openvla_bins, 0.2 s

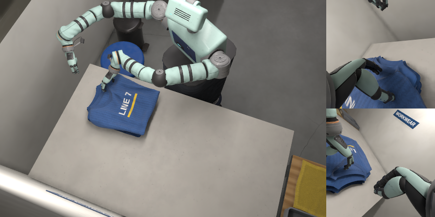R -477 -207 1565, 6 61 79, 15 78 -61, 0, tips 12 35 104, 18 42 105, 3 41 105. L -317 -136 1650, -4 45 89, 62 -69 37, 62, tips 13 -2 104, 18 -76 105, 4 -77 105. Base. Camera 1546, -2 -39 -92

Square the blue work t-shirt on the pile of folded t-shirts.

128 128 128 128 128 128 0 128 128 128 128 128 128 128 128 128 128 129 130 128 128 128 198 128 128 128 128 128 128 128 128 128 128 128 128
